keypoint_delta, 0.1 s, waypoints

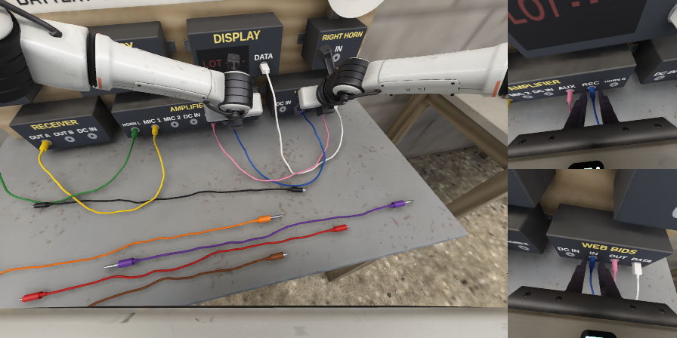R 156 421 545, -14 76 63, 98 0 21, 27. L -68 418 494, -14 77 63, 98 0 21, 27. Base. Head 0 54. Camera 480, 0 81 59, 100 0 0

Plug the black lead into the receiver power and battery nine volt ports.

R510473464499498502499498502 L502472467506499502497499500 B500500501 E502499
